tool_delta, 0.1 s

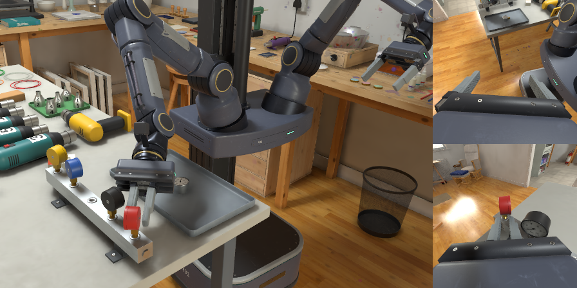R -121 470 645, -2 38 -93, -100 0 2, 17. L 456 330 1106, -67 66 -34, -37 11 92, 110. Camera 545, 2 44 90, 100 -5 0

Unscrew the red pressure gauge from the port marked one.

R499494493486500506500 L500500500500500500500
